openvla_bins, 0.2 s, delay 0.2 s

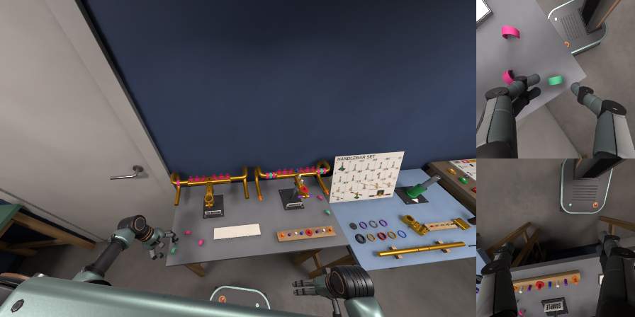R 285 479 578, -2 69 72, -100 -5 2, 126, tips 0 -75 146, 12 74 147, -12 74 147. L -326 424 751, 33 71 62, -52 69 -51, 47, tips 0 33 145, 12 -32 147, -12 -31 147. Base. Head 6 47. Camera 1693, 0 -68 -73

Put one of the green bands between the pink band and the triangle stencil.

128 128 128 128 128 128 255 128 128 128 128 128 128 128 128 128 129 132 132 128 128 128 96 128 128 128 128 128 128 128 128 128 128 128 128 128 128
